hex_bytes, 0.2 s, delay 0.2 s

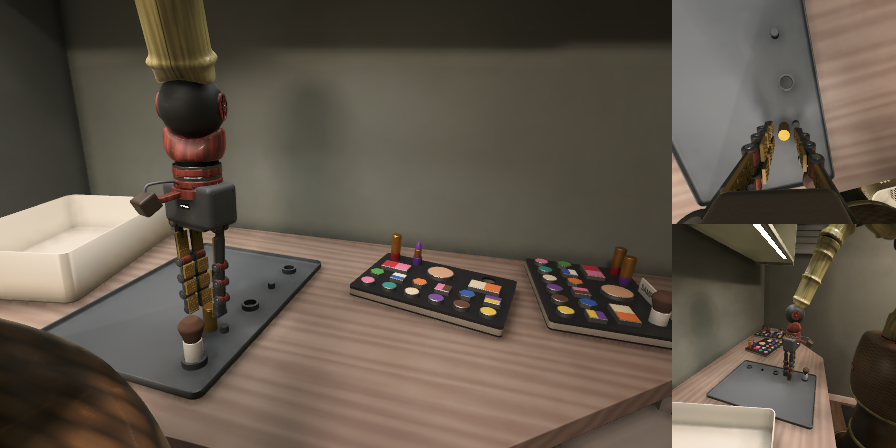R -184 295 530, 0 100 0, 87 0 -50, 32. Base. Camera 350, 1 31 95, 100 -2 0

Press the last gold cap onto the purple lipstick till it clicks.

7FF8078267F580E800FFF800800800
